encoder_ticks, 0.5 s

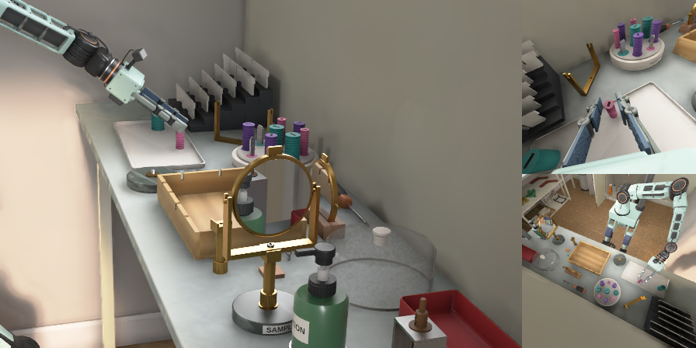R joints -93 66 -57 91 -4 27 -95, 541 403 71, 77 -20 -60, -25 -97 1, 32. Torso joints 301. Base. Camera 190 -1550 678, 26 90 -35, 96 -26 3
984,2802,1400,3082,2000,2356,962,32,301,0,0,2048

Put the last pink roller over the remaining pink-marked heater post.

984,2807,1402,3082,2001,2354,966,11,301,0,0,2048
